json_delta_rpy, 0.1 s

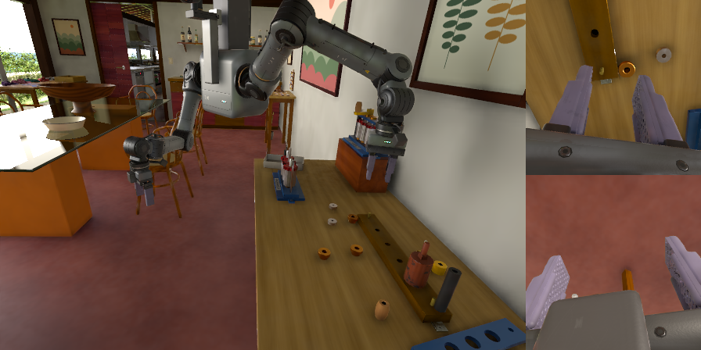R 461 42 784, 0 0 -100, 0 -100 0, 94. L 33 746 1005, 0 0 -100, 50 -86 0, 40. Base. Camera 764 1037 1303, -63 -67 -40, -74 67 4

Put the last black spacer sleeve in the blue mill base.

{"base": {"forward": -3.6, "left": 26.5, "turn_left": -1.4}}
